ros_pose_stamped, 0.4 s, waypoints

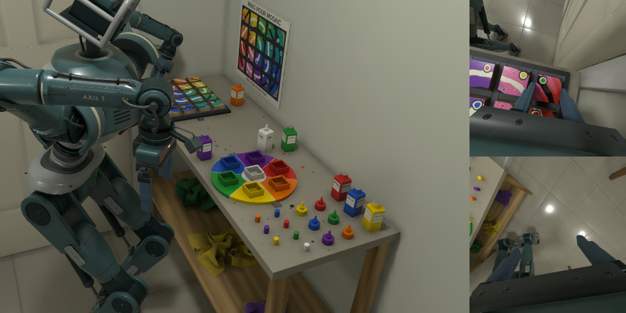R 361 -411 300, 0 0 -100, 0 -100 0, 110. L -41 639 35, -34 -26 -90, -63 78 1, 47. Base. Camera 661 -1218 923, -15 84 -53, 97 22 7
right_pose: {position: {x: 0.3609, y: -0.4112, z: 0.3004}, orientation: {x: -1.000, y: 0.000, z: 0.000, w: 0.000}}
right_gripper: {position: 0.1100}
left_pose: {position: {x: -0.0406, y: 0.6391, z: 0.0354}, orientation: {x: 0.325, y: -0.920, z: 0.068, w: 0.208}}
left_gripper: {position: 0.0470}
base: {forward: 0.0000, left: 0.0000, turn_left: 0.000}

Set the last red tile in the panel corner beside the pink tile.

right_pose: {position: {x: 0.3612, y: -0.4111, z: 0.3009}, orientation: {x: -1.000, y: 0.000, z: 0.000, w: 0.000}}
left_pose: {position: {x: -0.0406, y: 0.6391, z: 0.0349}, orientation: {x: 0.327, y: -0.920, z: 0.067, w: 0.205}}
left_gripper: {position: 0.0620}
base: {forward: 0.0001, left: 0.0000, turn_left: 0.000}
